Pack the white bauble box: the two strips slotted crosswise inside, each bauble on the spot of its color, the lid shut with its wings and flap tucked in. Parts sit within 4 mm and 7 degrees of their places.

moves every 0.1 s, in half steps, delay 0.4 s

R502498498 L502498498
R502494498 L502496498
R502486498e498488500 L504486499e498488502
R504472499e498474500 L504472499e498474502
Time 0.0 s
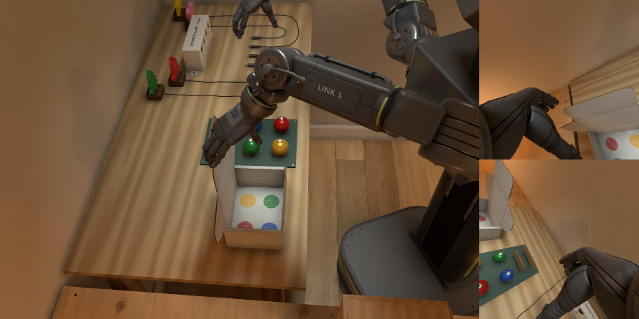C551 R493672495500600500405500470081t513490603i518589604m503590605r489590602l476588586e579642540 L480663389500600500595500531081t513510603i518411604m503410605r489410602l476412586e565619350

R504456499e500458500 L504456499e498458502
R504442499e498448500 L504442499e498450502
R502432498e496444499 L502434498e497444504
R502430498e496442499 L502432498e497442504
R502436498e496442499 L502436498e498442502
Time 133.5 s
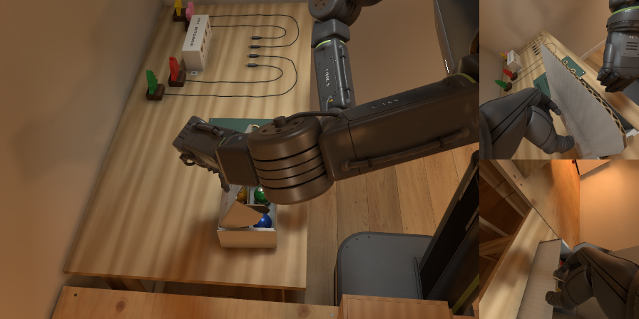C551 R507717404466589530438503422017t513519604i513560605m505536562r492534556l482533550e540648479 L473698395509596474495474404026t512487604i512435605m505463562r492466556l482467550e506608338

R496488501490530485500
R498492500495518491500
hold
R502498500500504500500
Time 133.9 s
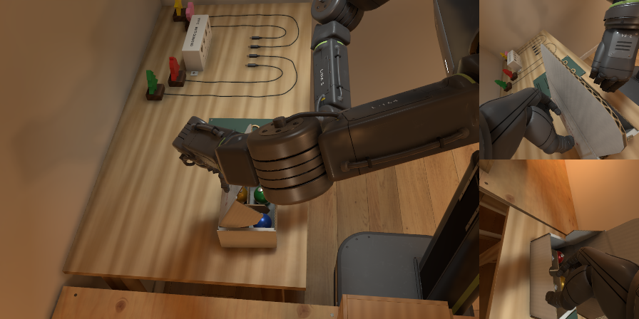C551 R506715404488595528418507443017t513519604i513560605m505536562r492534556l482533550e541649477 L473698395509596474495474404026t512487604i512435605m505463562r492466556l482467550e506608338

hold
hold
hold
R496500497494498499500t500504500i500496500
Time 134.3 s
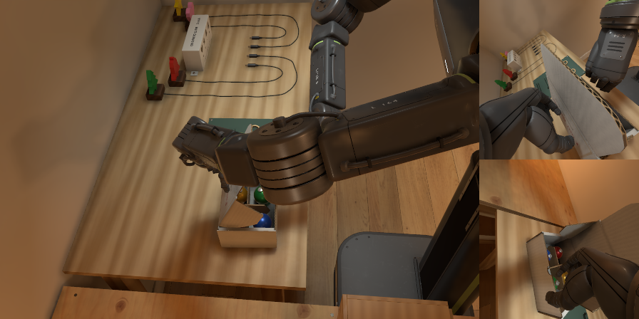C551 R506714404496597526413510451017t513519604i513560605m505536562r492534556l482533550e541650476 L473698395509596474495474404026t512487604i512435605m505463562r492466556l482467550e506608338

R489502494486494498500
R475504489475490495500t500501500i500498500
R466506483465486493500t500505499i500496499r500500499l500500499
R456508480455482490500t500501500i500499500r499500500
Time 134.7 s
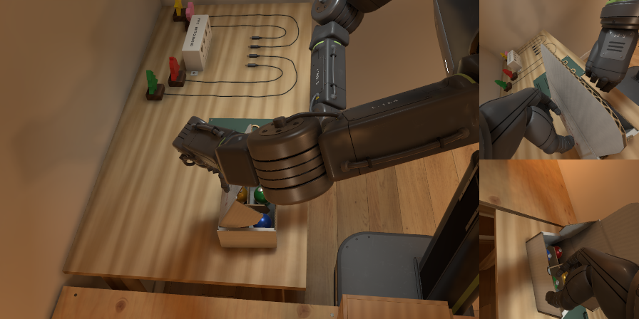C551 R506714404496597525413509452016t513519604i513560605m505536562r492534556l482533550e541650476 L473698395509596474495474404026t512487604i512435605m505463562r492466556l482467550e506608338

R451508477449480489500t500505499i500495499r500500499
R447510475447478489500t501510497i501490497m500500498r500500498l501500498
R449512475449480491500t500499500i500500501m500501500r500500501l501500500e478476499
R455524476458484494500m500500501r500500501
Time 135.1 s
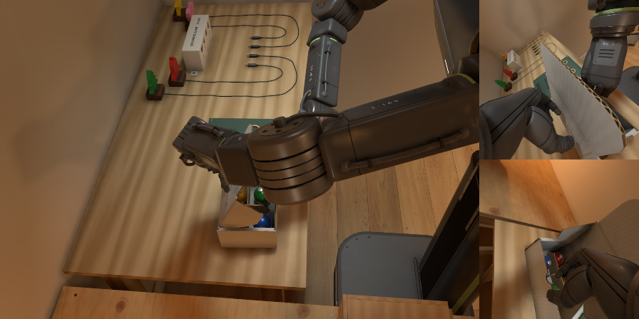C551 R501715401499600509417504445009t513524604i513555605m505536562r492534555l482533550e541649480 L473698395509596474495474404026t512487604i512435605m505463562r492466556l482467550e506608338

R463536477470490496500i499506502m500500501
R474544480l500500501
R482546483
R491542491
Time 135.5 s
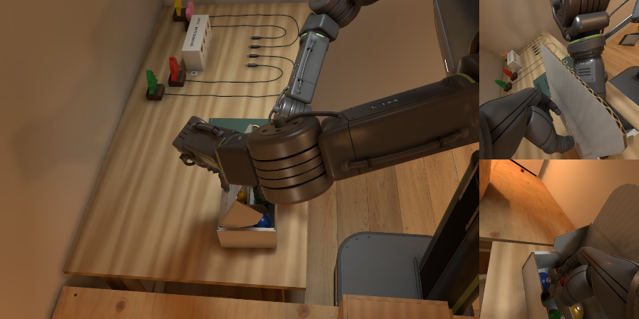C551 R493718396505598483424493436006t513526603i513553605m505537562r492533555l482533549e539646480 L473698395509596473495474404026t512487604i512435605m505463562r492466556l482467550e506608338

R497534496
R500522500
hold
hold
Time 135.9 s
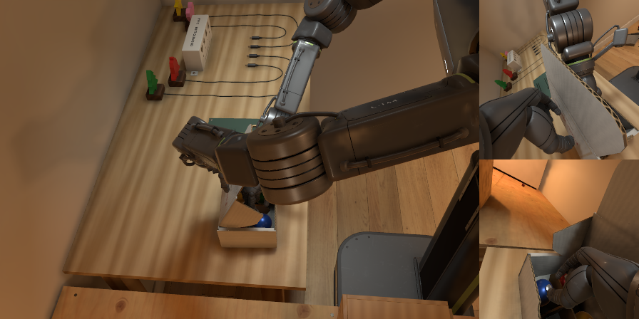C551 R489726393507597476425489435010t513523604i513555605m505537562r492534556l482533550e536646473 L473698395509596474495474404026t512487604i512435605m505463562r492466556l482467550e506608338

hold
hold
R504502501
R504504499
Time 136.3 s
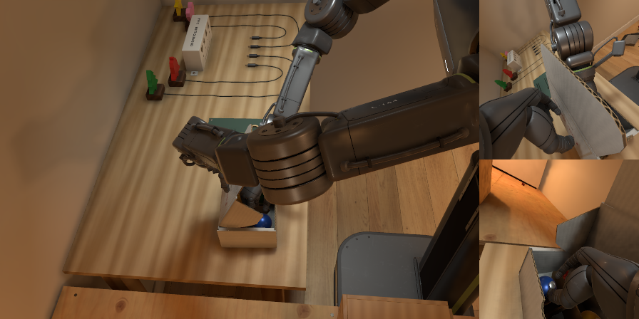C551 R489728393506597476425489435010t513523604i513555605m505537562r492534556l482533550e537647471 L473698395509596474495474404026t512487604i512435605m505463562r492466556l482467550e506608338

R504508499
R504508499
hold
hold
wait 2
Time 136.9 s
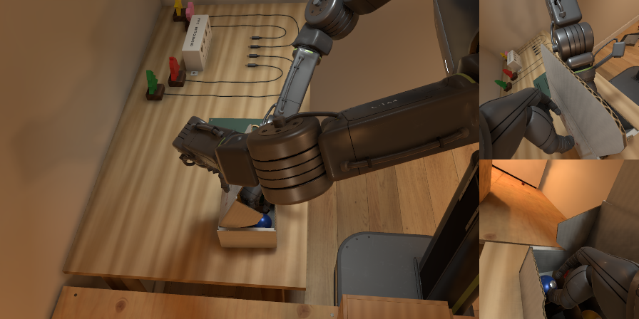C551 R489729392506597476425489435010t513523604i513555605m505537562r492534556l482533550e537647470 L473698395509596474495474404026t512487604i512435605m505463562r492466556l482467550e506608338

Rt500504500i500495500
hold
Ri501494500
Rt500503500i501494500
Rt500503500i501494500
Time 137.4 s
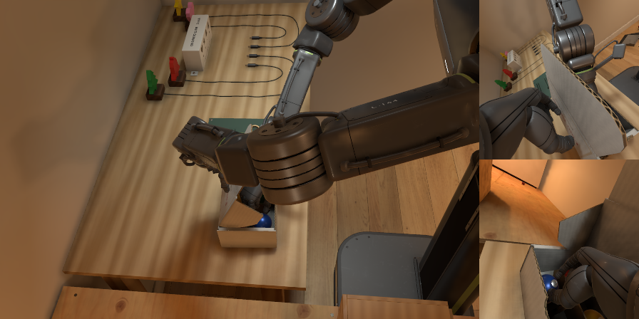C551 R489730392506597476425489435009t513524604i513555606m505537562r492534556l482533550e537648470 L473698395509596474495474404026t512487604i512435605m505463562r492466556l482467550e506608338

Rt500501500i500497499
Rt501505498i501494497m500500498r500500498l500500499
R502500500t501506498m500500497l500500498
R502498498t501508498i501494498r500500497
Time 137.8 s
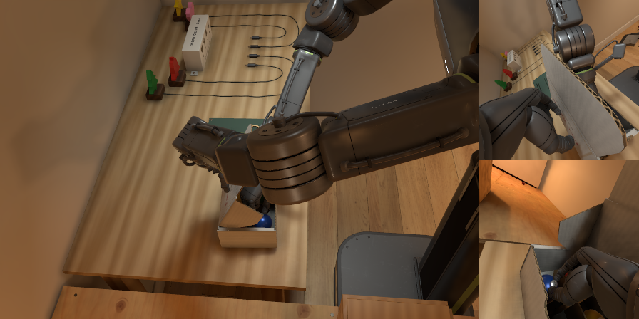C551 R489730392506597476425489435003t513527604i513549606m505537562r492534556l482533550e537648470 L473698395509596474495474404026t512487604i512435605m505463562r492466556l482467550e506608338

R502496498502502502500m500500497l501500498
R503494496506500503500r500500498l501500498
R505494495512500504500i501493498m500500497r500500498
R503494492518500504500
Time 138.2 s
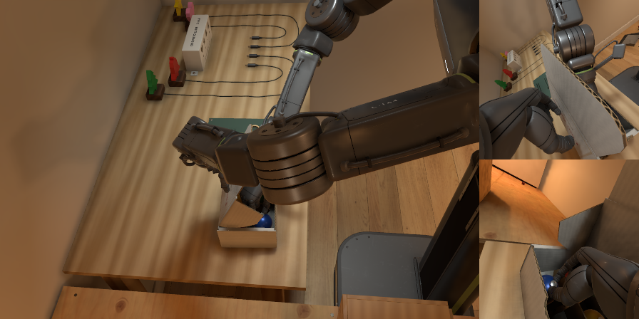C551 R489730392506597476425489435003t513527604i514548605m505537560r492534554l482533549e537648470 L473698395509596474495474404026t512487604i512435605m505463562r492466556l482467550e506608338

R503496490520500505500t500506499m500500498r500501498l500501499
R501498490520500505500
R501500492516500504500
hold
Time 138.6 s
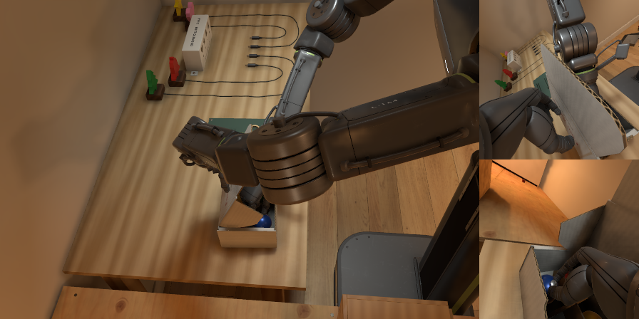C551 R489729392505598481425491435002t513528604i513548606m505537557r492533551l483533547e538649469 L473698395509596474495474404026t512487604i512435605m505463562r492466556l482467550e506608338

hold
hold
hold
hold
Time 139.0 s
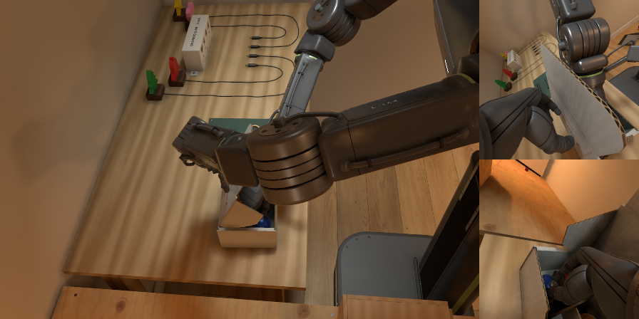C551 R489729390503599490425495434003t512527605i513548605m505537556r492534550l482534546e537649466 L473698395509596474495474404026t512487604i512435605m505463562r492466556l482467550e506608338

hold
Rt501505499i501496499l500500499
Rt500501500i500499500l500500499
Rt500499500i500501500l500500501
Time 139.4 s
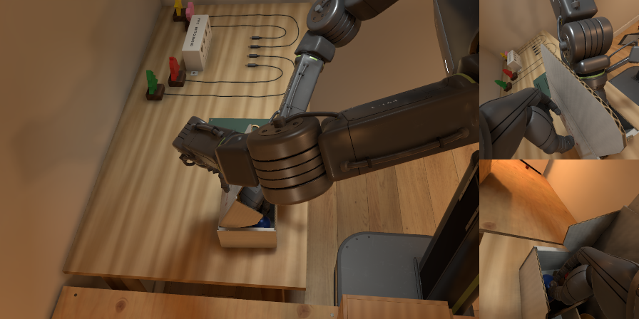C551 R489729390503600490425496434003t512527605i513548605m505537556r492534550l482534546e537649466 L473698395509596474495474404026t512487604i512435605m505463562r492466556l482467550e506608338

Rt500498500i500501500l500500501
Rt500498500i500502500
Rt500497500i499503500
Rt500496500i499506500m500500502r500500502l500500501
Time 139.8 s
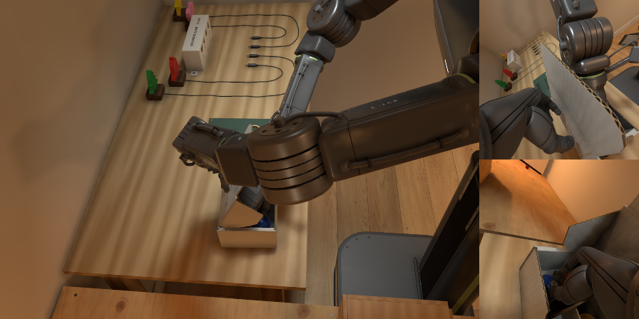C551 R489729390503599490425496434004t512526605i513549606m505537556r492534550l482534546e537649466 L473698395509596474495474404026t512487604i512435605m505463562r492466556l482467550e506608338

Rt500498500m500500504l501499502
Rm500500504l501499502
Rm500500504r500500502l500499502
Rm500500502
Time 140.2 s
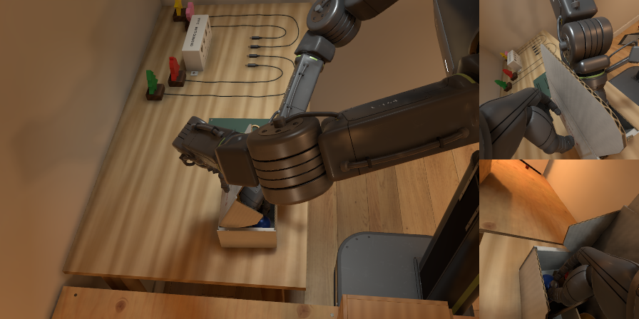C551 R489729390503600490425496434009t512523605i513552606m505537556r492534550l482534546e537649466 L473698395509596474495474404026t512487604i512435605m505463562r492466556l482467550e506608338

Rm500500502r500500502l500500502
R504496501
R504488503r500500502
R501480506502500500500
R498470516504500501500
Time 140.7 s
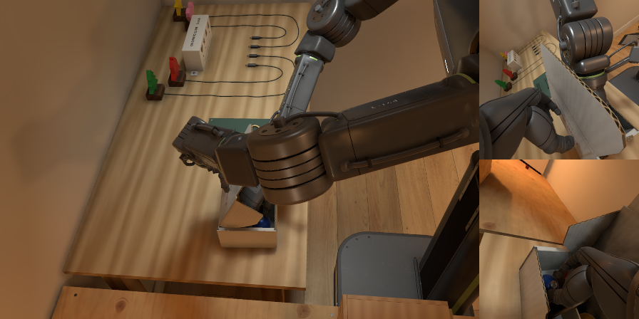C551 R489729390503599490425496434011t512522605i513556606m506537562r492534554l482533550e537649466 L473698395509596474495474404026t512487604i512435605m505463562r492466556l482467550e506608338

R497466526510498503500
R498474542523492507500
R502488557537488511500
R503498565546486514500
R505504567548486515500e482476512
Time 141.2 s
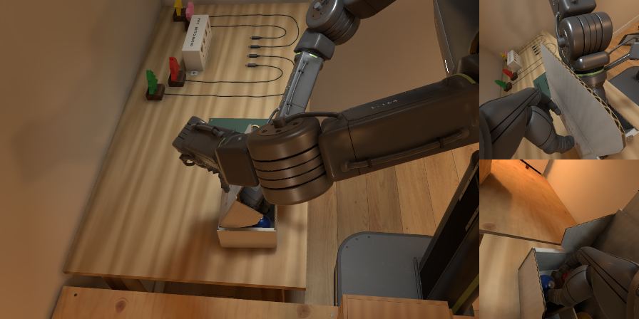C551 R488726392502600492425496434011t512522605i513556606m506537562r492534555l482533550e537647469 L473698395509596474495474404026t512487604i512435605m505463562r492466556l482467550e506608338

R506508559541488512500
R508512547529492508500
R507516535518494504500
R509518525
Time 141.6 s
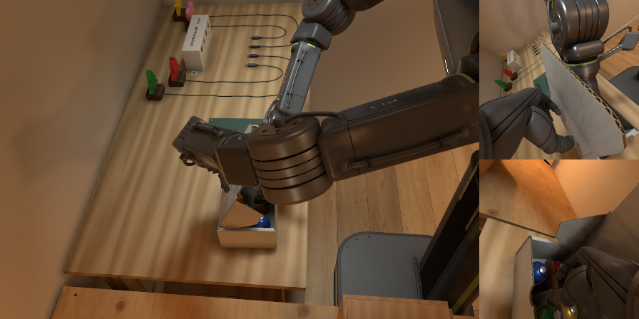C551 R488724401496599511429505430011t512522605i513556606m506537562r492534555l482533550e535644473 L473698395509596474495474404026t512487604i512435605m505463562r492466556l482467550e506608338

R506514515
hold
hold
R502500500
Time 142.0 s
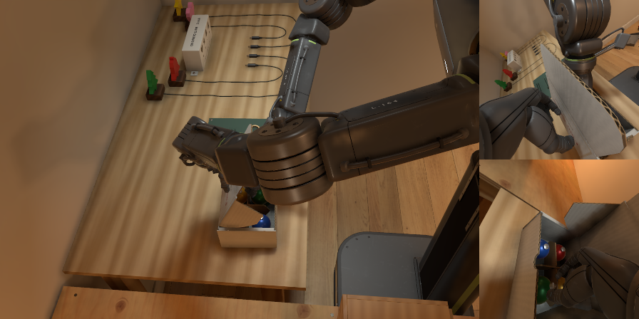C551 R489726409491596526432513428011t512522605i513556606m506537562r492534555l482533550e534643474 L473698395509596474495474404026t512487604i512435605m505463562r492466556l482467550e506608338

hold
hold
R504492501
R504482499
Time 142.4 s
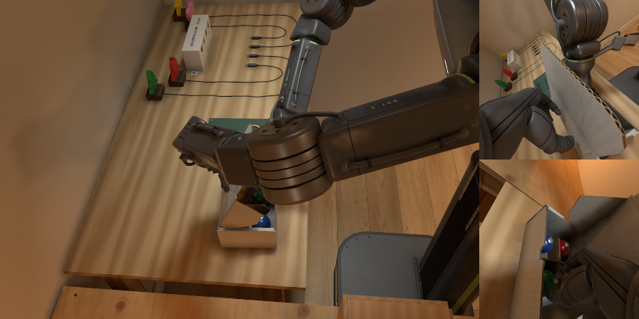C551 R489728410491596527432514428011t512522605i513556606m506537562r492534555l482533550e534643475 L473698395509596474495474404026t512487604i512435605m505463562r492466556l482467550e506608338

R503478496505500505500
R501478496511498508500
R496486497522494515500
R492492499532488520500
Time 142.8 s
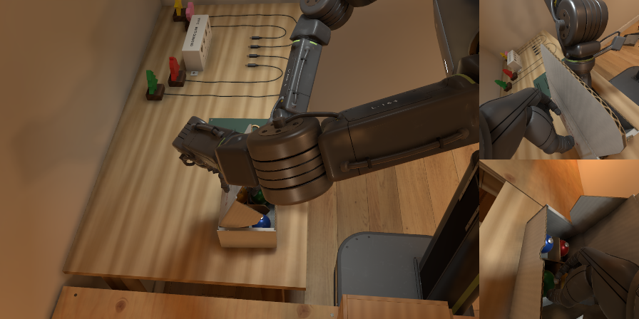C551 R489727410491596527432514428011t512522605i513556606m506537562r492534555l482533550e534643475 L473698395509596474495474404026t512487604i512435605m505463562r492466556l482467550e506608338

R488496500539486523500
R488498502543486526500
R488500502539488525500
R487502504534490521500e494500457
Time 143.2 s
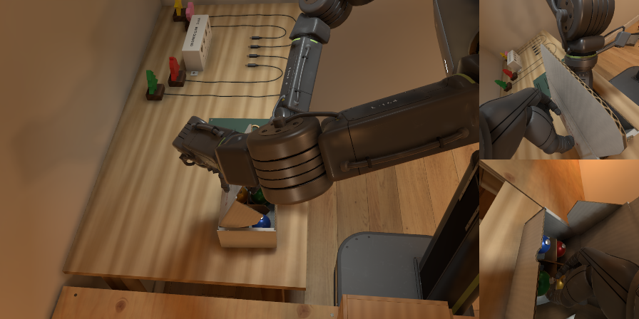C551 R489724410486593533433516428011t512522605i513556606m506537562r492534555l482533550e533642473 L473698395509596473495474404026t512487604i512435605m505463562r492466556l482467550e506608338

R487506506522492515500e494498467
R485510508
R489512509
R493508505
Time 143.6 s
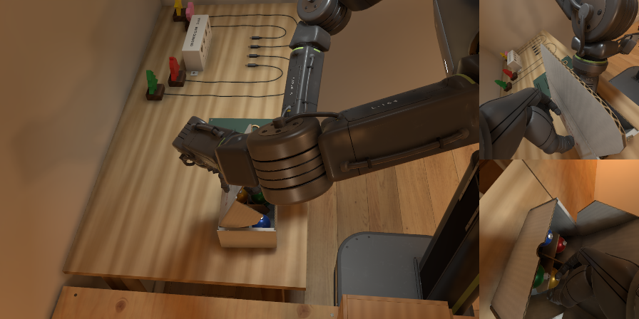C551 R486724411471581551436523427011t512522605i513556606m506537562r492534555l482533550e532643466 L473698395509596474495474404026t512487604i512435605m505463562r492466556l482467550e506608338

hold
hold
hold
R502504502
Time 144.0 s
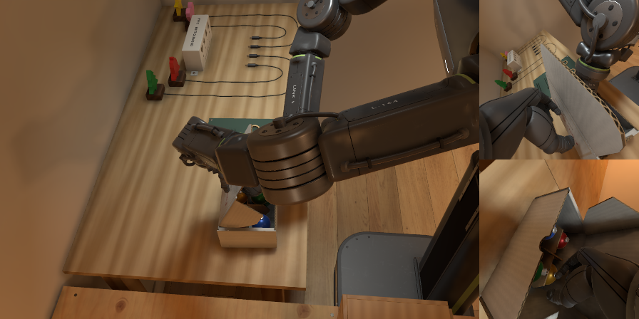C551 R483726412466575556437525427011t512522605i513556606m506537562r492534555l482533550e532643463 L473698395509596474495474404026t512487604i512435605m505463562r492466556l482467550e506608338

R500510502
R500514502502500498500
R498514502
R498510502
R496506501
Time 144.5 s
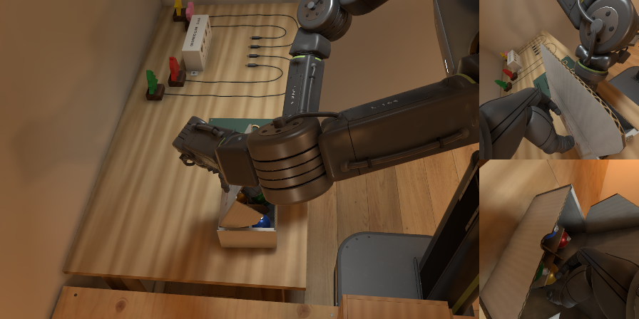C551 R483727412466575556437525427011t512522605i513556606m506537562r492534555l482533550e532643463 L473698395509596474495474404026t512487604i512435605m505463562r492466556l482467550e506608338

R496500501
R496498501
R496496503
R496496503
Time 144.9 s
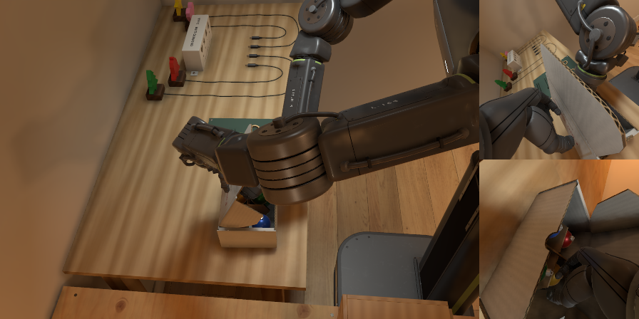C551 R482729413466575557437527427011t512522605i513556606m506537562r492534555l482533550e532644461 L473698395509596474495474404026t512487604i512435605m505463562r492466556l482467550e506608338

R496496503
hold
R502494500
R508492499
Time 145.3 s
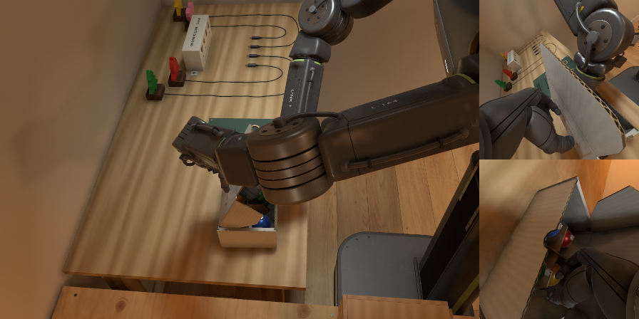C551 R481729413466575557437527427011t512522605i513556606m506537562r492534555l482533550e532644461 L473698395509596474495474404026t512487604i512435605m505463562r492466556l482467550e506608338

R513486496
R517480494498498500500
R516480488498490502500
R512484484496480501500
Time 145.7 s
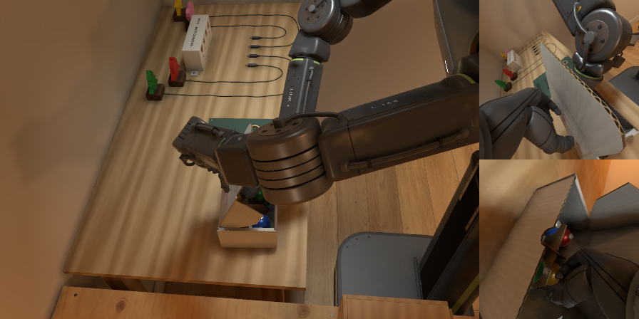C551 R481728413466575557437527427011t512522605i513556606m506537562r492534555l482533550e532644462 L473698395509596474495474404026t512487604i512435605m505463562r492466556l482467550e506608338

R507490479494466501500
R506494473492456501500
R504496470490450501500
R502496468490446503500e488480515
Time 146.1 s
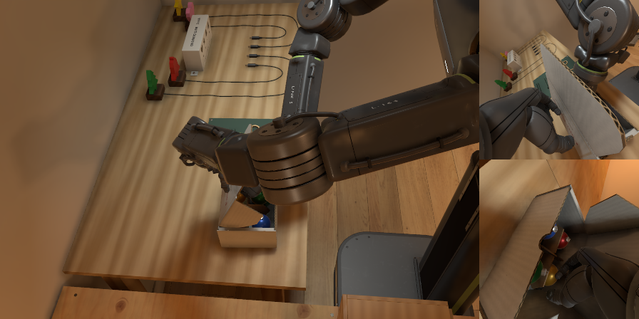C551 R483725411464576554440526424011t512522605i513556606m506537562r492534555l482533550e532643464 L473698395509596474495474404026t512487604i512435605m505463562r492466556l482467550e506608338

R500496468488446502500
R500496468488446502500
R502498468488448500500
R500500470490450499500
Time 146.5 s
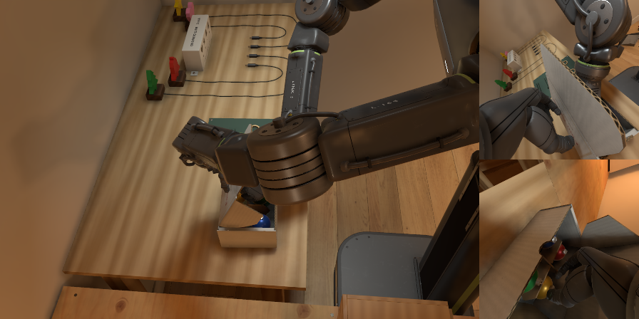C551 R482725405449578537464521409011t512522605i513556606m506537562r492534555l482533550e530641467 L473698395509596474495474404026t512487604i512435605m505463562r492466556l482467550e506608338

R496504469490458497500
R492508471493466495500
R488508472493476493500
R489508476495482493500
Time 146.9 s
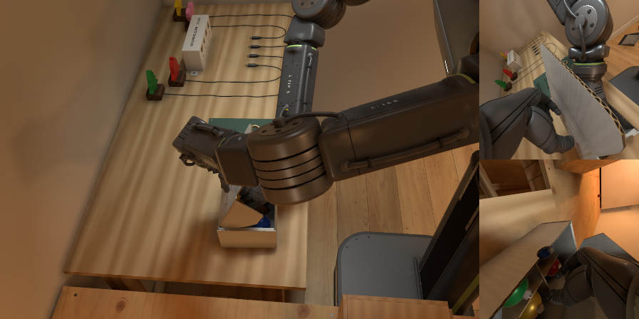C551 R482725400442579519488515402011t512522605i513556606m506537562r492534555l482533550e529638468 L473698395509596474495474404026t512487604i512435605m505463562r492466556l482467550e506608338

R494504483495488495500
R497502492
hold
hold
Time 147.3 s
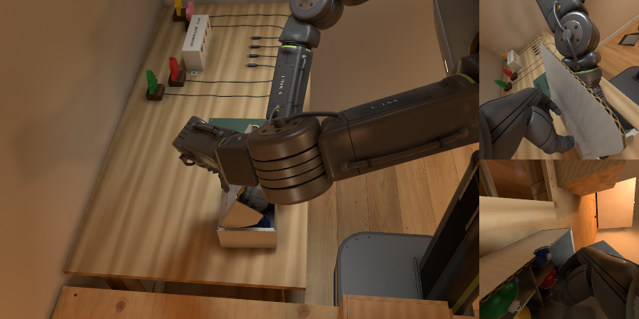C551 R480726395442581506505511401011t512522605i513556606m506537562r492534555l482533550e527636463 L473698395509596474495474404026t512487604i512435605m505463562r492466556l482467550e506608338

hold
R502506500
R502512498
R500516498
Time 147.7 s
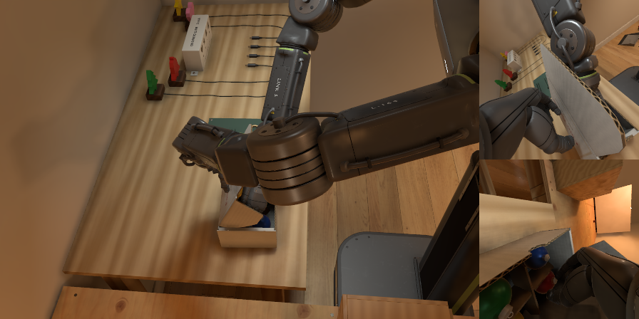C551 R479727393443582504508510401011t512522605i513556606m506537562r492534555l482533550e527636462 L473698395509596474495474404026t512487604i512435605m505463562r492466556l482467550e506608338

R498514498
R496510499
R496504499
R496500501
R494496503
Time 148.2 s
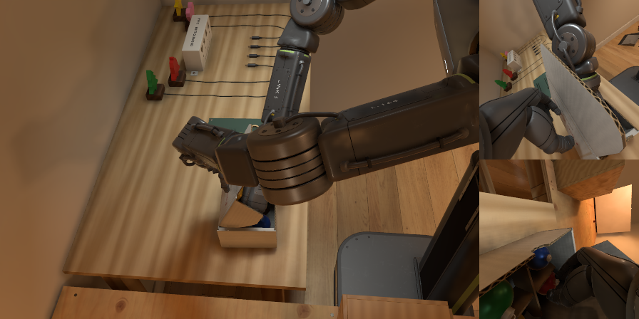C551 R479729393443582504508510401011t512522605i513556606m506537562r492534555l482533550e528638460 L473698395509596474495474404026t512487604i512435605m505463562r492466556l482467550e506608338

R494496503
R494496503
R496496503
R496496503
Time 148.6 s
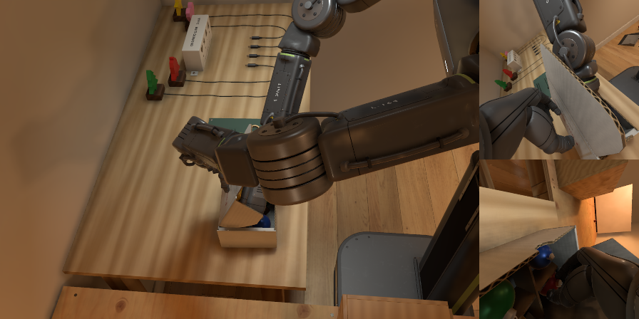C551 R478730393443582504508510401011t512522605i513556606m506537562r492534555l482533550e528638459 L473698395509596474495474404026t512487604i512435605m505463562r492466556l482467550e506608338

R496496503
hold
R502494502
R510490501
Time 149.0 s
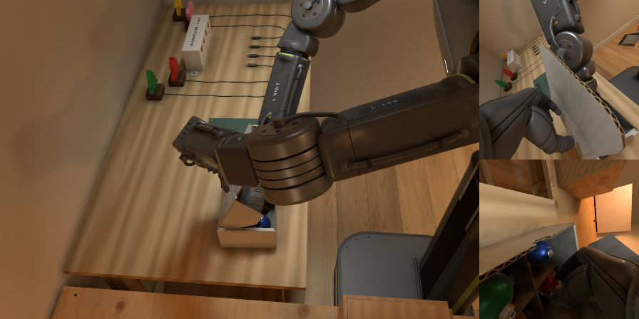C551 R477729393443582504508510401011t512522605i513556606m506537562r492534555l482533550e528638459 L473698395509596474495474404026t512487604i512435605m505463562r492466556l482467550e506608338

R516484504
R521480507502502502500
R520480515503510504500
R519482521507520509500
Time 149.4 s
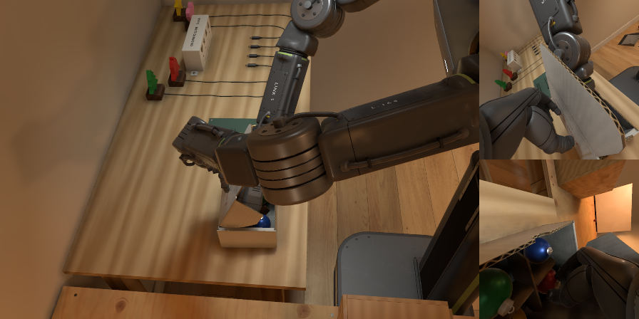C551 R476729394443582504508510401011t512522605i513556606m506537562r492534555l482533550e527637459 L473698395509596474495474404026t512487604i512435605m505463562r492466556l482467550e506608338

R514486528510532515500
R514490534513542520500
R507492537511548524500e530540516
R503496539509552525500e533544507
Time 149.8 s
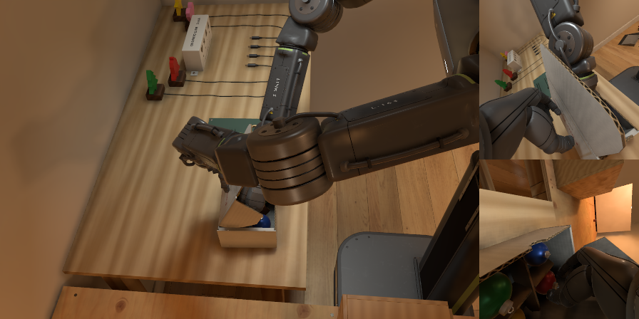C551 R479726395442581506505511401011t512522605i513556606m506537562r492534555l482533550e527636464 L473698395509596474495474404026t512487604i512435605m505463562r492466556l482467550e506608338

R497500538504554527500e535546495
R491504539500552526500e536546487
R489504535498548526500e531540480
R488506529499540522500
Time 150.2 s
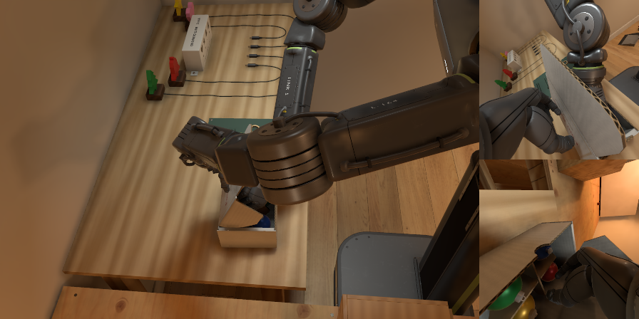C551 R480724401437573527478517404011t512522605i513556606m506537562r492534555l482533550e532642468 L473698395509596474495474404026t512487604i512435605m505463562r492466556l482467550e506608338

R489506523500528516500
R486508516
R488506513
R493504505500502502500
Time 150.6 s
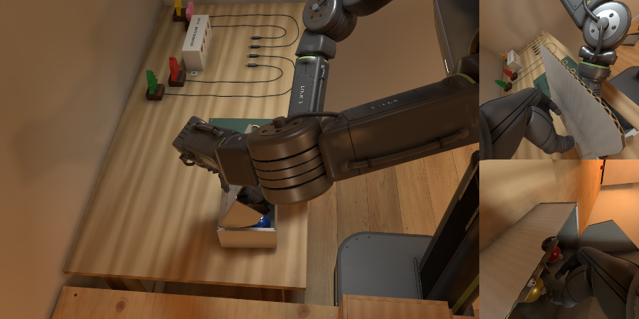C551 R478725407437565543454513412011t512522605i513556606m506537562r492534555l482533550e537648466 L473698395509596474495474404026t512487604i512435605m505463562r492466556l482467550e506608338

hold
hold
hold
R500502500
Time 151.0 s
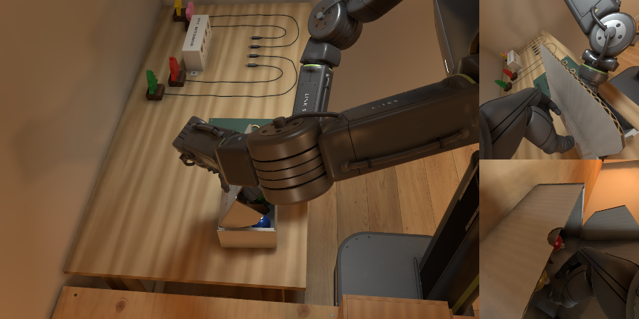C551 R476726410438562549445511417011t512522605i513556606m506537562r492534555l482533550e538650464 L473698395509596474495474404026t512487604i512435605m505463562r492466556l482467550e506608338

R496508499498500500500
R494512499
R494514501
R498514502
R500512502
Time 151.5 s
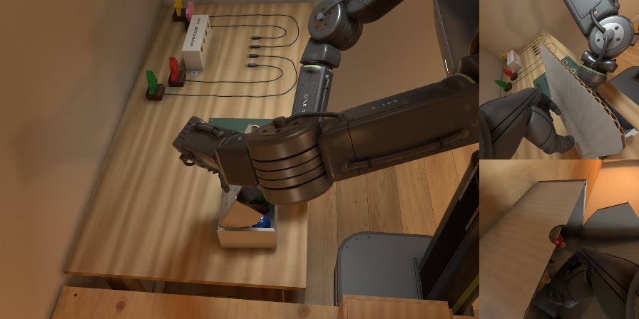C551 R476727410438562549445510417011t512522605i513556606m506537562r492534555l482533550e538650463 L473698395509596474495474404026t512487604i512435605m505463562r492466556l482467550e506608338

R502508502
hold
hold
hold
